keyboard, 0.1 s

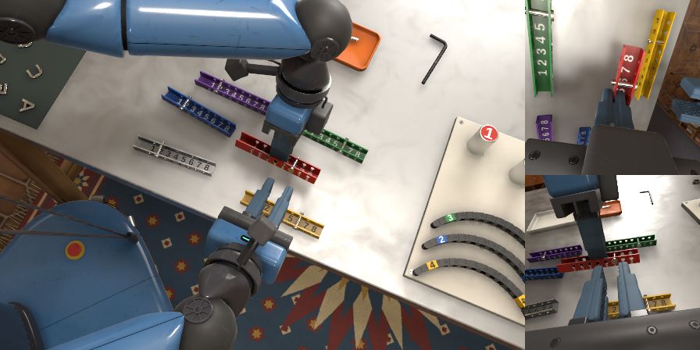R 36 702 225, 39 41 83, 91 -1 -42, 17. L 47 734 302, -14 95 -29, -44 -33 -84, 2. Camera 792, 2 94 34, 100 -3 0

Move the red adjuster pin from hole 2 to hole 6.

R> a3 r3 s6 L> d3 f4 w2 i3 e2 l2 x2
